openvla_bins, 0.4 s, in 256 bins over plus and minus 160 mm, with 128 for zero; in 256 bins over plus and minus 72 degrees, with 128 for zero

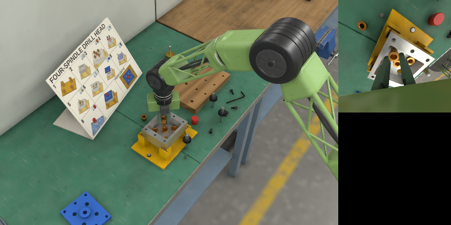R -20 34 1451, 0 66 75, 99 -10 8, 23. Base. Camera 1202, 0 -66 -75

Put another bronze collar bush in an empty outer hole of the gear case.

128 132 133 128 128 128 31 128 128 128
